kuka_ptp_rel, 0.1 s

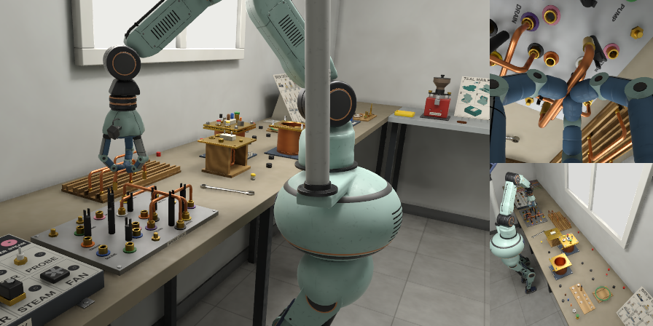R joints -48 28 101 -6 48 52, 335 370 988, 0 -1 -100, 100 0 0, 2, tips 0 -13 131, 5 4 131, -5 4 132. Torso joints 304. Base. Camera -363 1100 1306, 45 -85 -28, -88 -48 5

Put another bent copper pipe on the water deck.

PTP_REL {A1 -2.22, A2 1.79, A3 -1.39, A4 -0.20, A5 -0.22, A6 2.38}
GRIP(7.4)
